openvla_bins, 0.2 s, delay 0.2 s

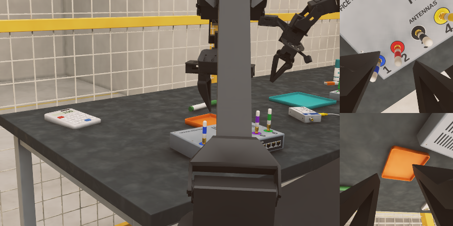R 278 -100 1216, -44 80 41, -31 29 -90, 36. L 110 -12 1026, -1 96 27, 95 10 -31, 36. Camera 376, 2 -97 -26

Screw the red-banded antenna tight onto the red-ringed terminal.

128 128 128 128 128 128 137 128 138 128 127 128 128 82
